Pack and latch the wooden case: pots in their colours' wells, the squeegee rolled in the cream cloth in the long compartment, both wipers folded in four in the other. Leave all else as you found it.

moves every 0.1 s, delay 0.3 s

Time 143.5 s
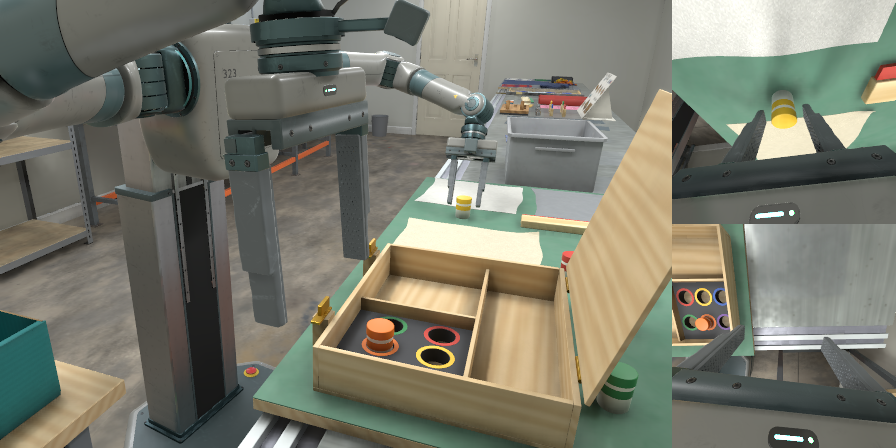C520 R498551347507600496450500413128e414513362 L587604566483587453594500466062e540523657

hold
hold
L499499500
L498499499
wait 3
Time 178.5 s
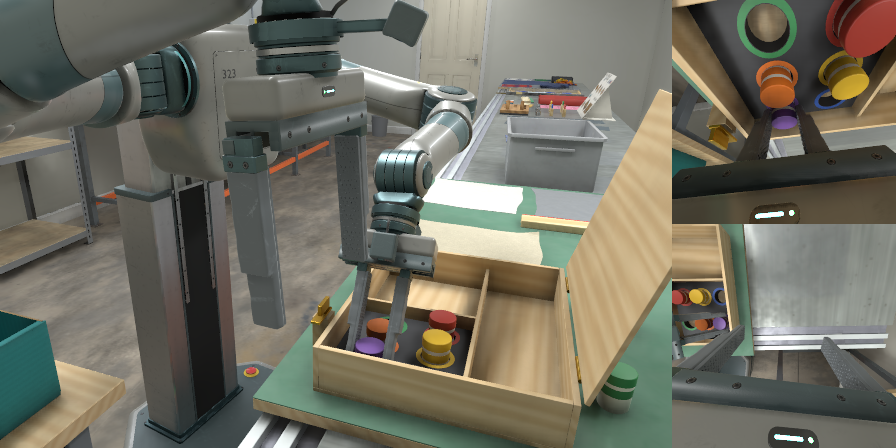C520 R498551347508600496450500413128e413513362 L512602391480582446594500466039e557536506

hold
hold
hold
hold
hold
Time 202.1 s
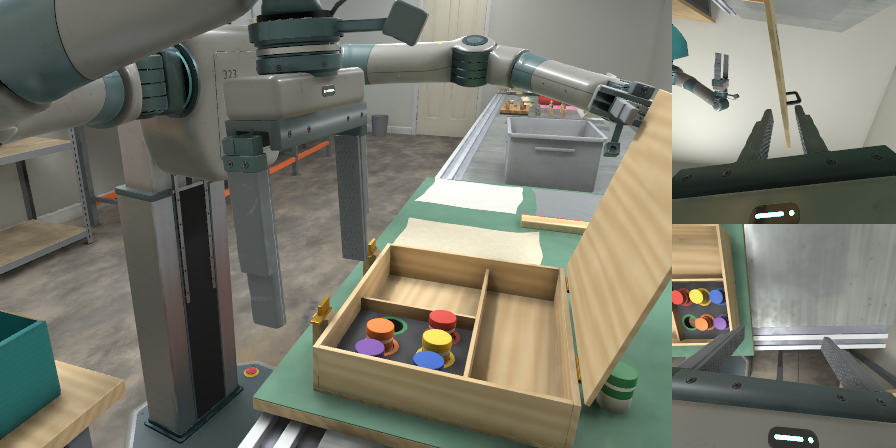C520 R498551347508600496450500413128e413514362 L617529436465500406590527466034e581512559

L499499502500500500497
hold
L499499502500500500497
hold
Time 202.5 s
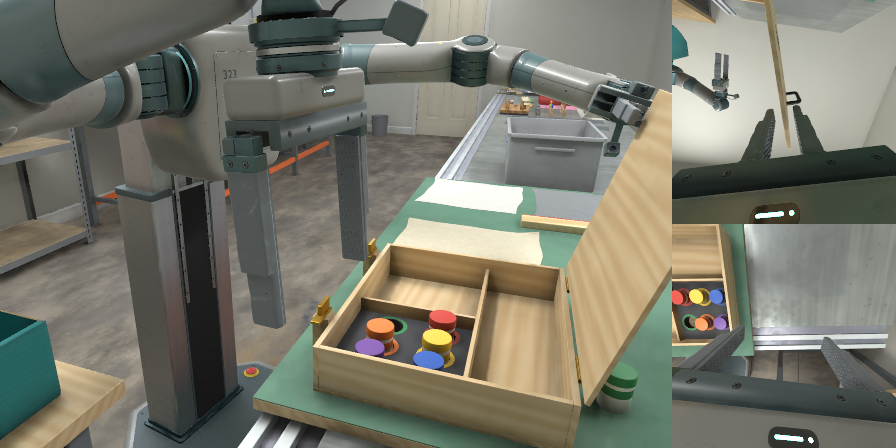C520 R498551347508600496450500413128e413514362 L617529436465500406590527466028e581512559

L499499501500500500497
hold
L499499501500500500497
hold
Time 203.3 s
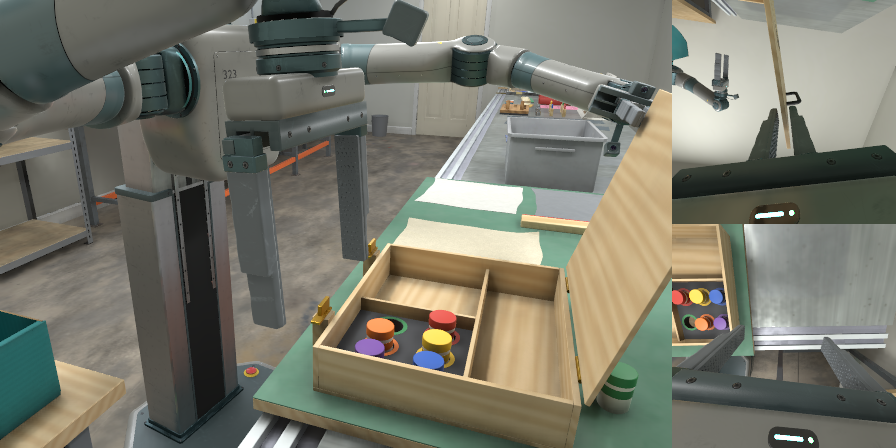C520 R498551347508600496450500413128e413514362 L617529436465500406590527466016e581512559

hold
hold
hold
L499499502500500500497
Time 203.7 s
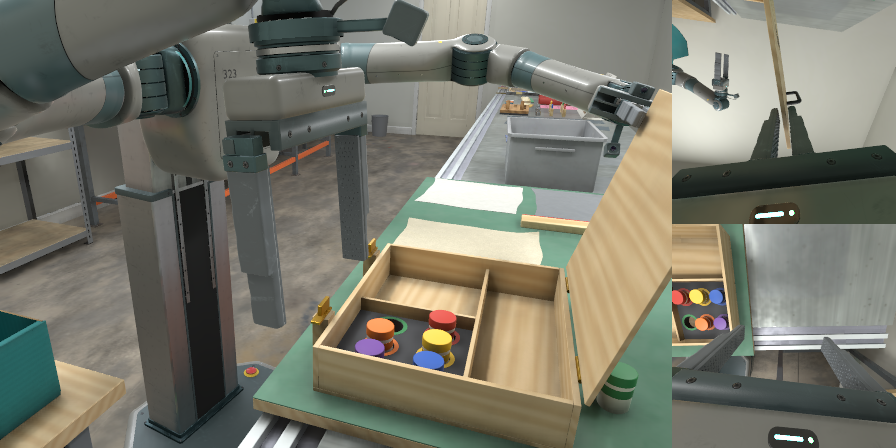C520 R498551347508600496450500413128e413514362 L617529436465500406590526466016e580511559

hold
L499498502500500500497
hold
L500498502500500500497
L499499502
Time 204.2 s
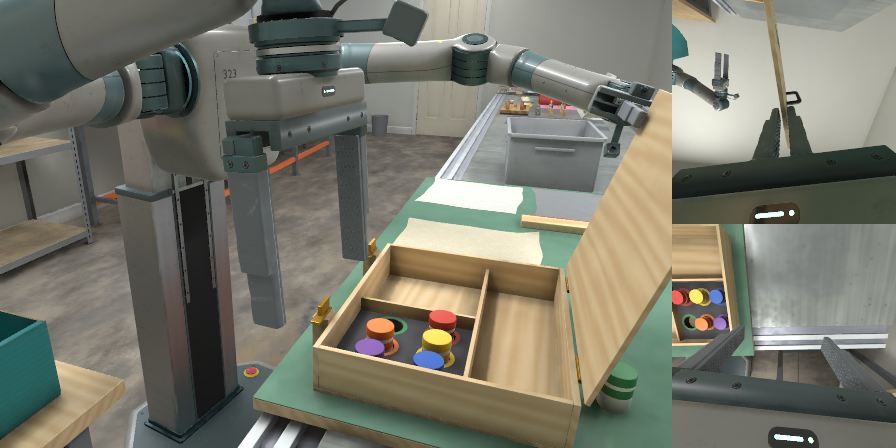C520 R498551347508600496450500413128e413514362 L617529436465500406590526466009e580511559

L499499502
hold
hold
hold
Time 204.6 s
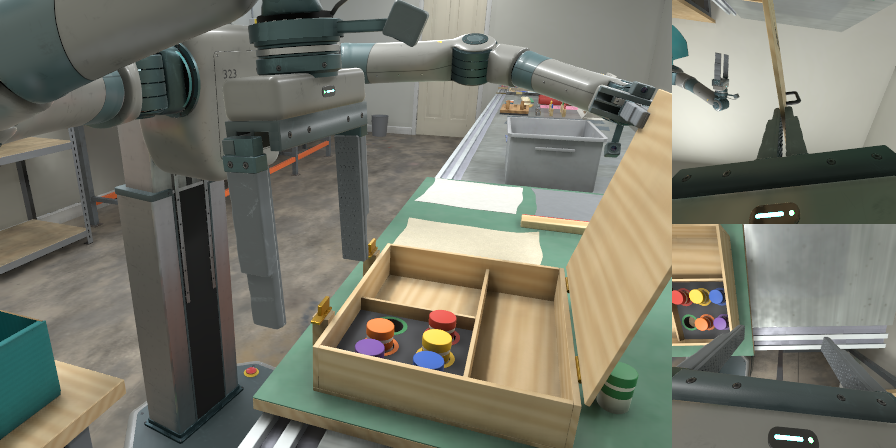C520 R498551347508600496450500413128e413514362 L617529436465500406590526466006e580511559

L495498503500500499500
L492497505499500497500
L486496507498500495500
L482495509498500493500
L476495511497500491500
L472495513496500489500
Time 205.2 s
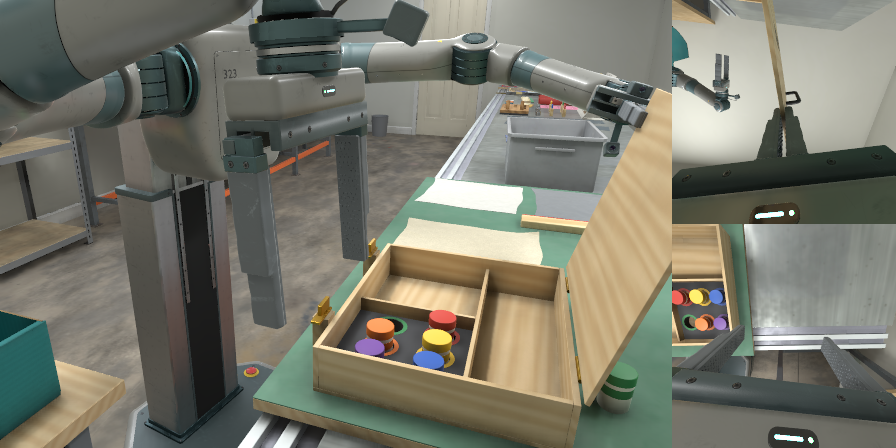C520 R498551347508600496450500413128e413514362 L615528437465500406591523466006e581511561

L467495514495500487500
L465496515495500486500
L463498516495500486500e500500533
L463499516494500486500e499502532
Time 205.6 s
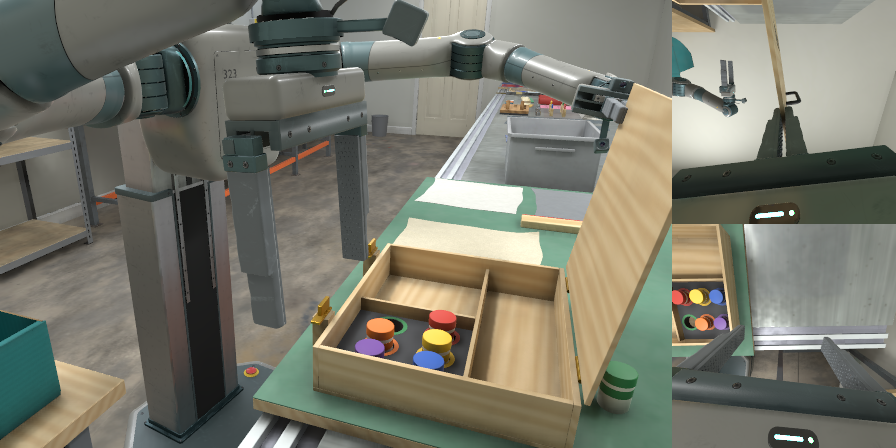C520 R498551347508600496450500413128e413514362 L608527440465500406593511465006e581509570

L464501516495500486500e499501528
L468502514495500488500
L477502511497500492500
L487501507498500496500
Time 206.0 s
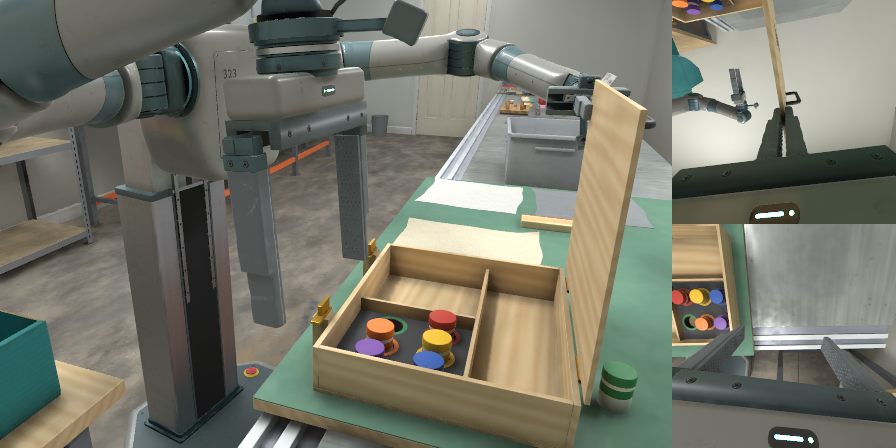C520 R498551347508600496450500413128e413514362 L595527444465501406593492465006e581508581

hold
hold
hold
hold
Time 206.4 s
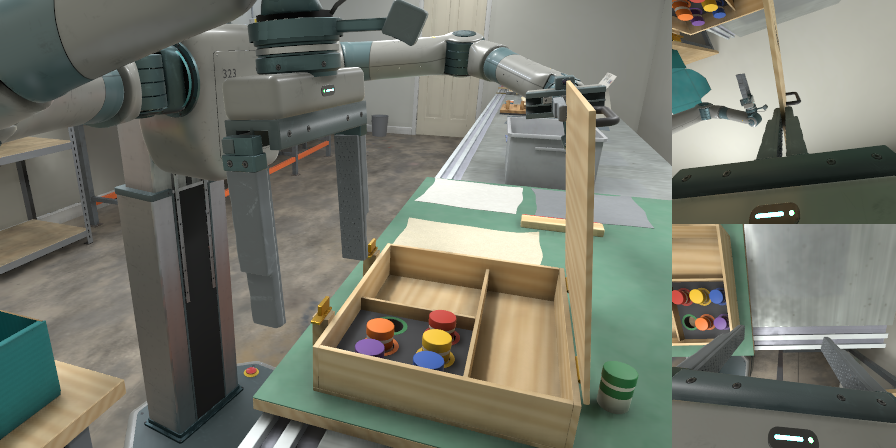C520 R497551347508600496450500413128e413514362 L591527446465501406593486465006e580509586

L493501504499500498500
L486502507498500495500
L475505511496500491500
L466508515494500487500
L459512518493500483500e497519525
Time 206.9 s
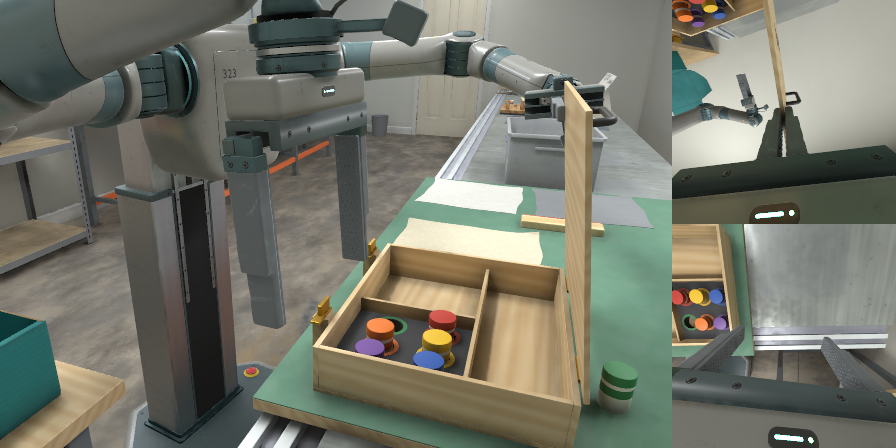C520 R498551347508600496450500413128e413514362 L590527446465501406592483465006e580510587

L456516519492500481500e496521526
L454520520492500480500
L454523520492500480500
L455526519492500480500
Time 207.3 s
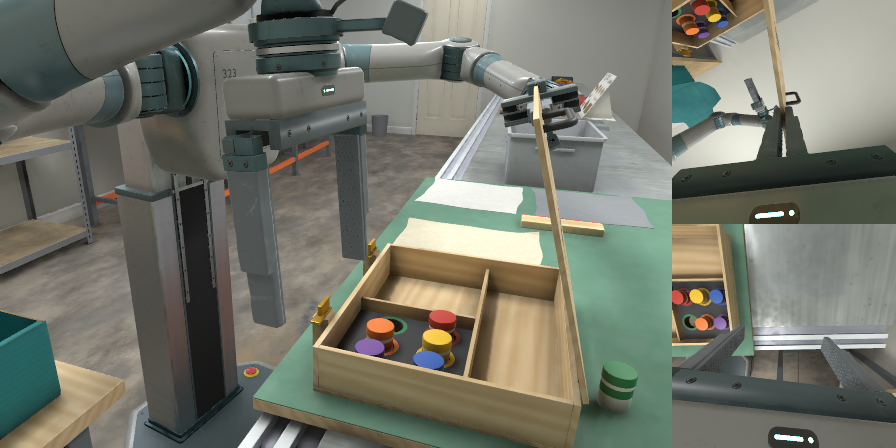C520 R497551347508600496450500413128e413514362 L577531451465500406587463468006e579514595

L457529518492500479500
L459532518492500479500e491545518
L461534517491500479500e489551517
L463537516491501480500e486557517
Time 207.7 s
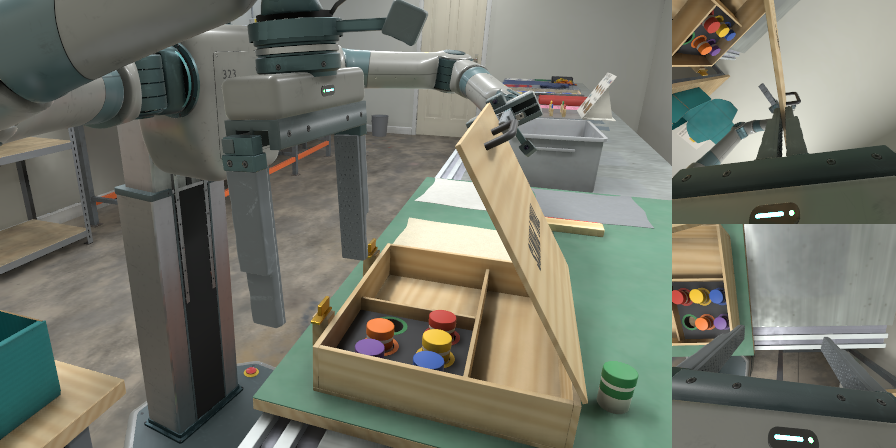C520 R497551347508600496450500413128e414514362 L564538456465501406578445471006e577523603

L465538515492501480500e484557515
L469539514492500480500e482556513
L472539512492500481500e481553511
L476537511493500483500e481547509
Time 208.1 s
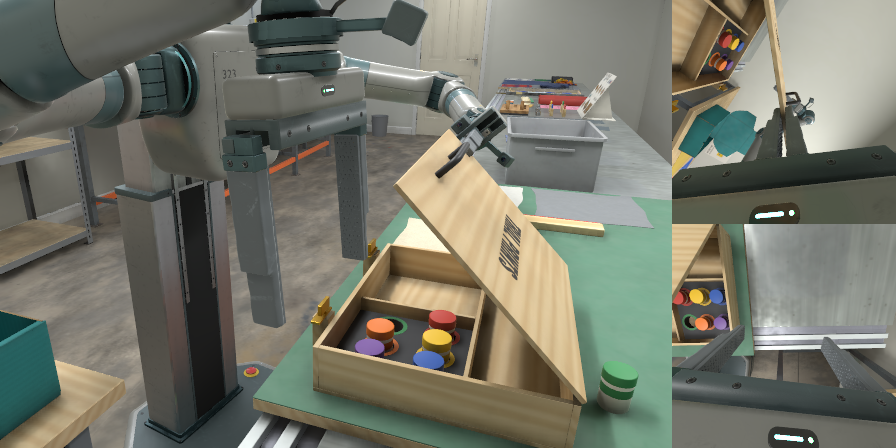C520 R497551347508600496450500413128e414514362 L553549460465500406563426476006e573539608

L479535509494500484500e481543507
L483531508495500486500e482539506
L486527507495500488500
L490521505497500492500
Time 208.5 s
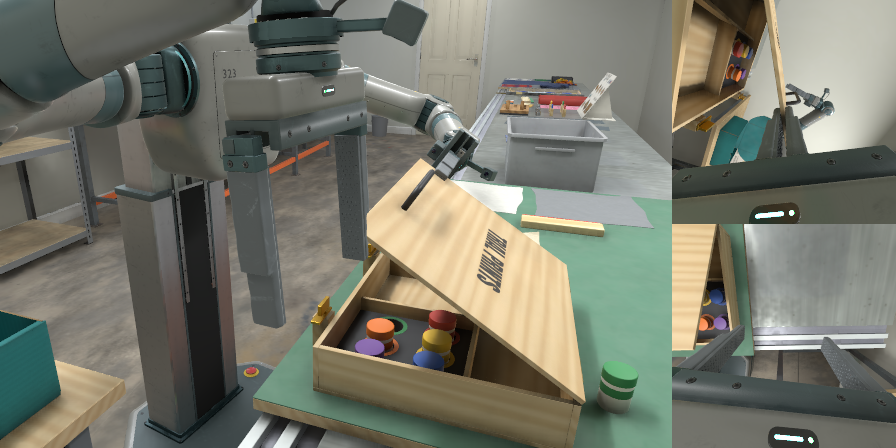C520 R497551347508600496450500413128e414514362 L544561463465500406547414482006e568554612

L493515504498500495500
L495509503499500497500
hold
hold
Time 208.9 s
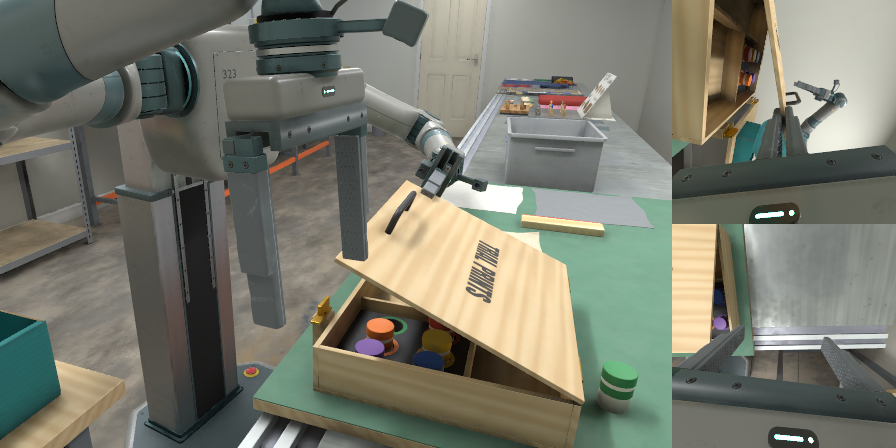C520 R498551347508600496450500413128e414514362 L541568465465500406537408486006e563563613

hold
hold
R509498500499500499496
R519498498499499498500
R534497497498498497496
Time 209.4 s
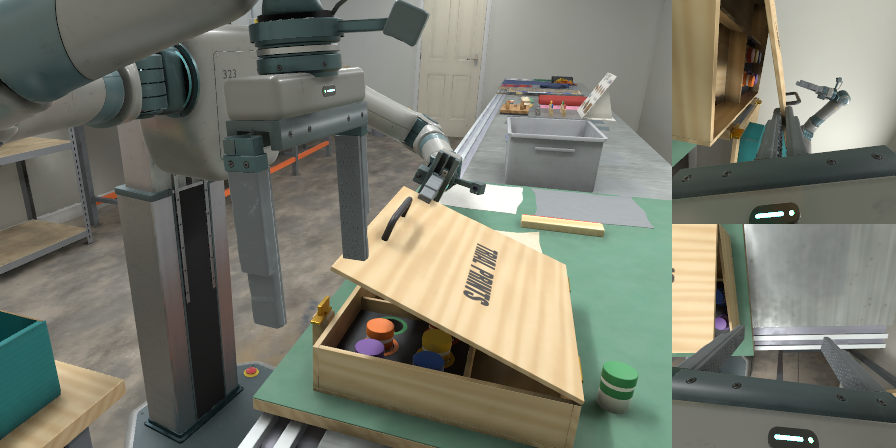C520 R498551347508600496450500413128e414514362 L540570465466500406535407487006e562565613

R546498497498498497500
R557499500498497496496
R564500503497497495500
R567502507497496495496
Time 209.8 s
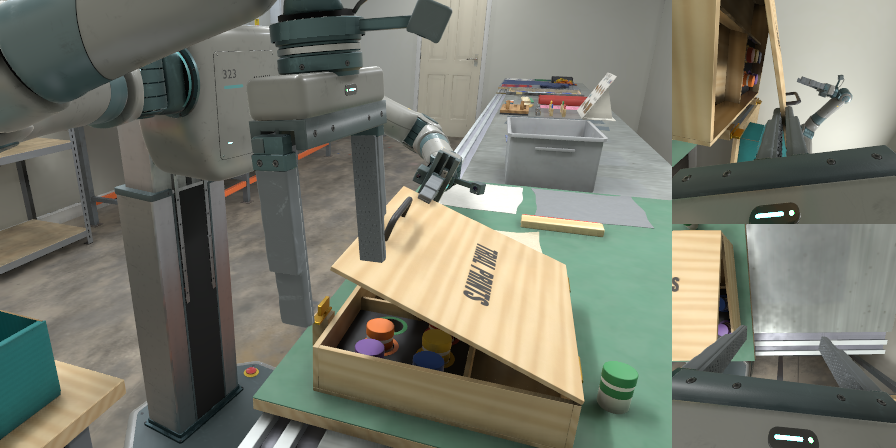C520 R506551346510599495451500413120e420514362 L540570465466500406535407487006e562565613

R567504510497496495500
R567506513497496494496
R567508516497497494500
R566510519497497494496
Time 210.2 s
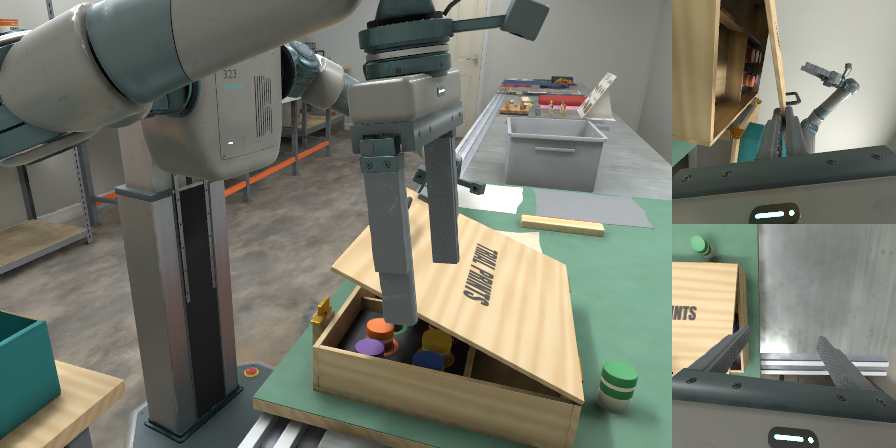C520 R526552347514599493455501411112e437513364 L540570465466500406535407487006e562564613

R565511521497496494500
R563513523497496494496
R561515525497496494500
R560519527497496494496
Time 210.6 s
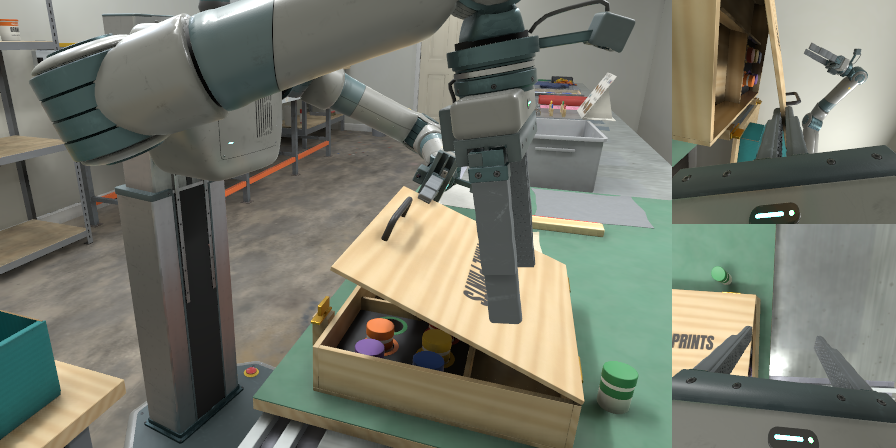C520 R547555352520598492458501409104e452514369 L540570465466500406535407487006e562564613

R558522529497496494500
R555526531497496494496
R552529532497497494500
R549533533498497495496
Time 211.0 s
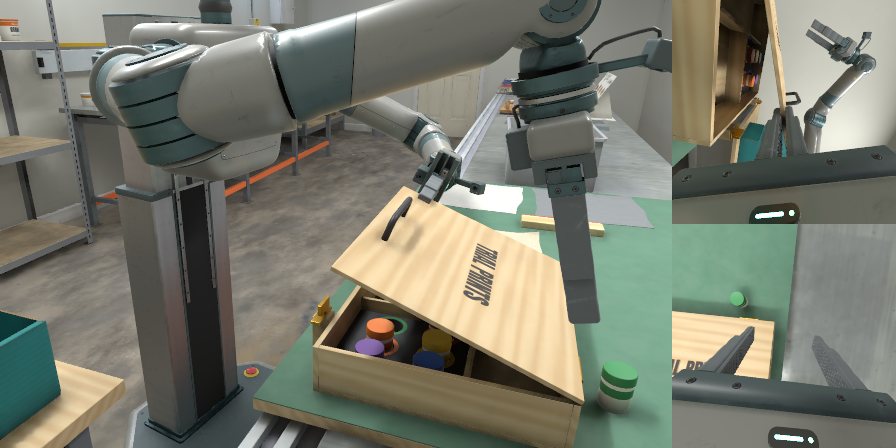C520 R566561360526596490462500407096e466517375 L540570465466500406535407487006e562564613

R544538533498498496500
R539543533499499497496
R532549531
R525554528500500499496
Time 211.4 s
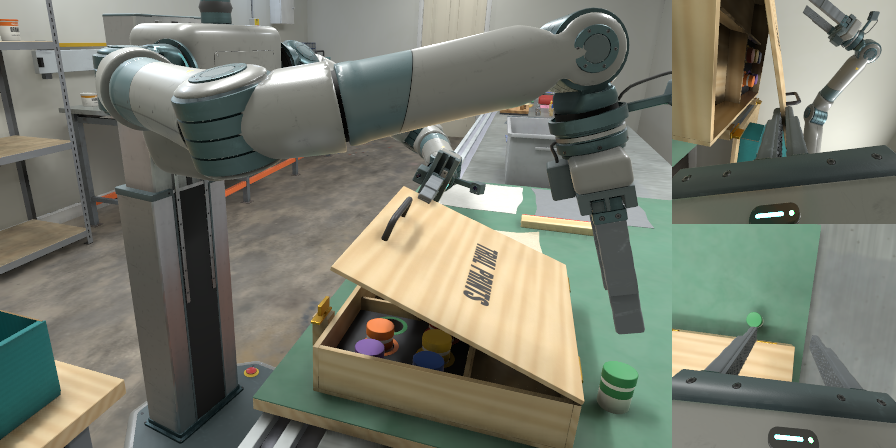C520 R582571370531594489465500406088e476522381 L540570465466500406535407487006e562564613

R519557523
R513557518500499500496
R507553512
R503543508499500499496
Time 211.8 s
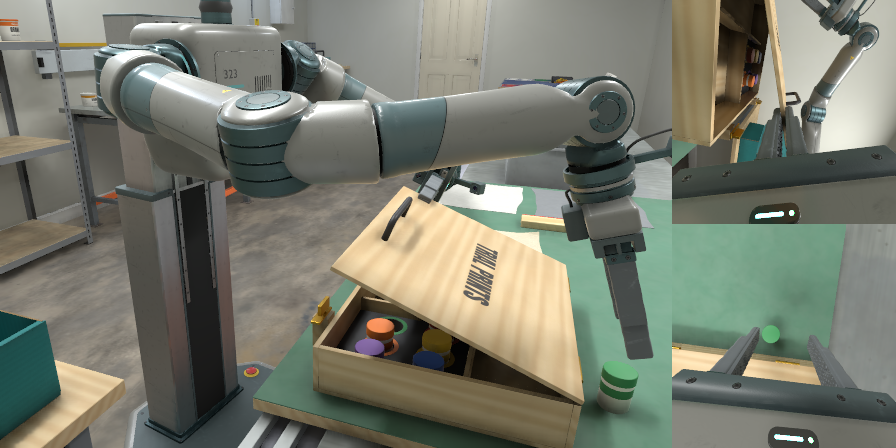C520 R591587379532594488465500406080e484530388 L540570465466500406535407487006e562564613

R500533504
R499520503500500499496
hold
R499503501500500500496
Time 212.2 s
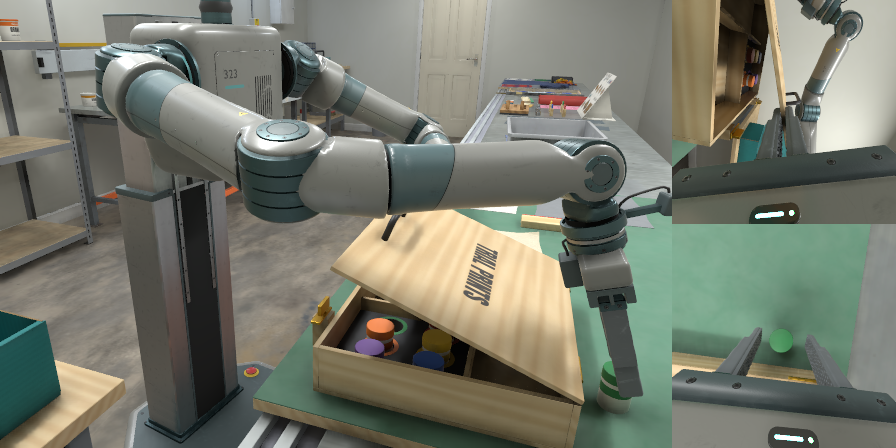C520 R593602382532594488466500406072e485537391 L540570465466500406535407487006e562564613

hold
hold
hold
R499498501500500500496
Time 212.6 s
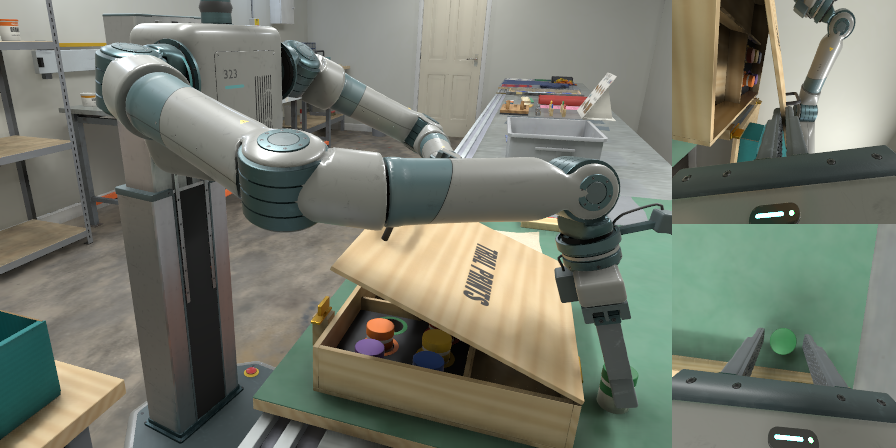C520 R593605382532594488466500406064e486539391 L540570465466500406535407487006e562564613

hold
R499498501500500500496
hold
R498499500500500500496
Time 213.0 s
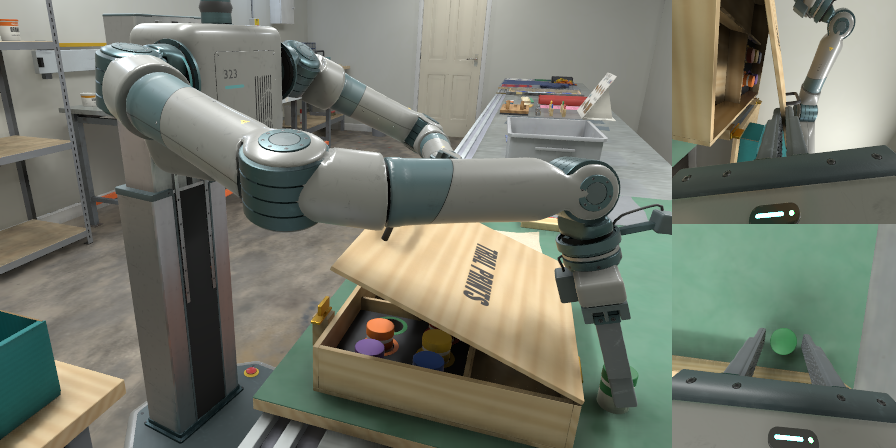C520 R593605382532594488466500406060e486539391 L540570465466500406535407487006e562564613

hold
R498499500500500500496
hold
R499498501500500500496
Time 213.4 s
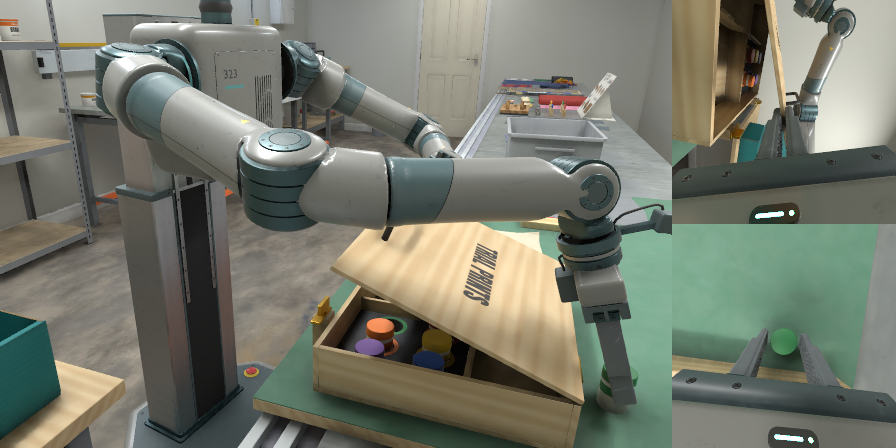C520 R593605382532594488466500406052e486539391 L540570465466500406535407487006e562564613

hold
R499498501500500500496
hold
R499499500500500499496
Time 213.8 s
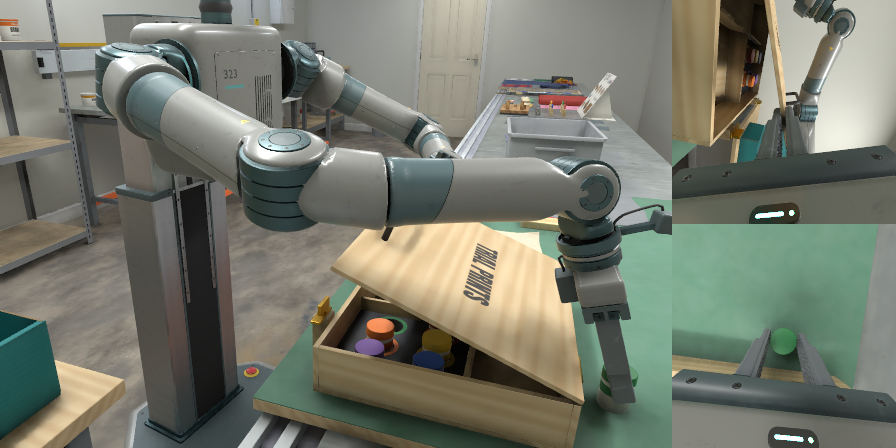C520 R593605382532594488466500406044e486538391 L540570465466500406535407487006e562564613

hold
hold
hold
R498499501500500500496
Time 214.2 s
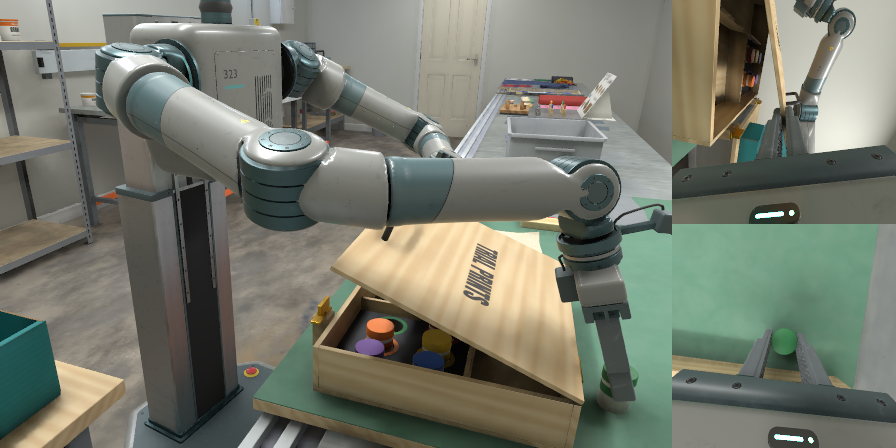C520 R593605382532594488466500406039e486539391 L540570465466500406535407487006e562564613

hold
R498494500
R498485500
R498472498
R497459496
R493450492
R488444487
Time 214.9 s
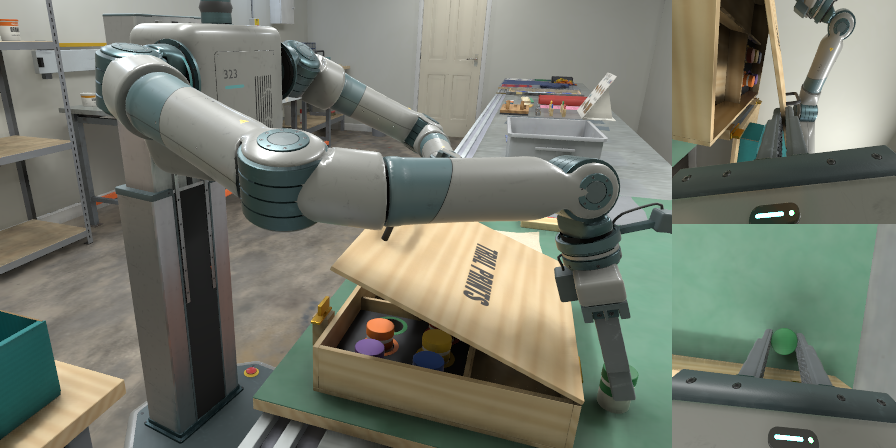C520 R593603382532594488466500406039e485537390 L540570465466500406535407487006e562564613

R482443481
R476445475
R469450470500502500500
R463456466500507500500
